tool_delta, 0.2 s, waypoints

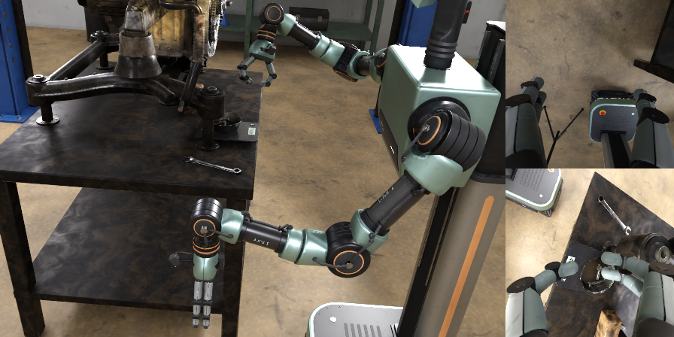R 40 568 1564, -18 90 -39, -89 -32 -34, 30, tips 0 -24 129, 12 23 131, -12 23 130. L -62 865 884, 0 100 0, 5 0 100, 126, tips 0 75 145, 12 -74 147, -12 -74 147. Camera 1517, 3 49 87, 100 -6 0

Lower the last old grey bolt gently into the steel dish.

done
